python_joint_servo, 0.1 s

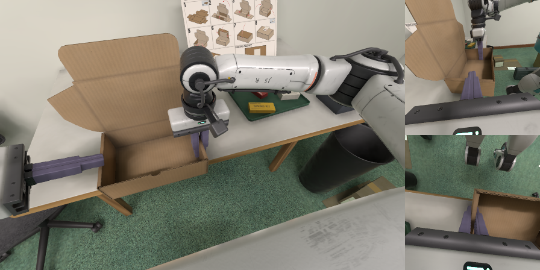R joints 80 30 -83 110 -98 95 -101, 402 -87 819, 1 0 -100, -1 100 0, 9. L joints 32 83 -52 119 -32 38 -86, 396 158 893, 24 -90 -36, -97 -25 -1, 0. Torso joints 276. Base. Head -16 52. Camera 140 -21 1238, 59 -17 -79, -27 -96 0
right.servo_j([1.390, 0.515, -1.441, 1.916, -1.715, 1.660, -1.770])
right.gripper.move(0.009)
left.servo_j([0.562, 1.445, -0.903, 2.085, -0.563, 0.659, -1.493])
left.gripper.move(0.000)
torso.move(0.276)
base.move(0.000, 0.000, 0.000)
head.move(-0.278, 0.906)

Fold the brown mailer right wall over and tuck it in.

right.servo_j([1.387, 0.511, -1.442, 1.901, -1.706, 1.661, -1.780])
right.gripper.move(0.000)
left.servo_j([0.544, 1.415, -0.924, 2.054, -0.593, 0.659, -1.503])
torso.move(0.275)
base.move(0.000, 0.000, -0.001)
